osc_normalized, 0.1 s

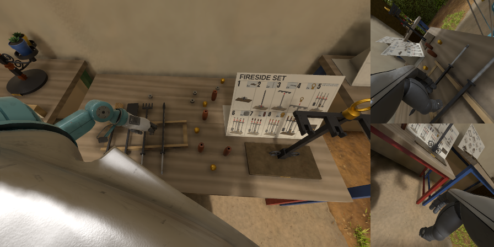R 100 -419 611, -1 0 -100, 100 -1 -1, 50, tips 15 14 125, 21 80 125, 4 79 125. L 316 354 704, 14 11 -98, -58 81 0, 29, tips 15 -25 124, 21 -69 126, 4 -68 125. Base. Head 33 59. Camera 146 37 1296, 44 28 -85, 54 -84 0

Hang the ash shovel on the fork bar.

[0.000, 0.000, 0.000, 0.000, 0.000, 0.000, -0.05, 0.000, 0.000, 0.000, 0.000, 0.000, 0.000, 0.000, 0.000, 0.000, 0.000, 0.000, 0.000, 0.000, 0.000, 0.000, 0.40, 0.000, 0.000, 0.000, 0.000, 0.000, 0.000, 0.000, 0.000, 0.000, -0.007, 0.014, 0.000, 0.000, 0.000]
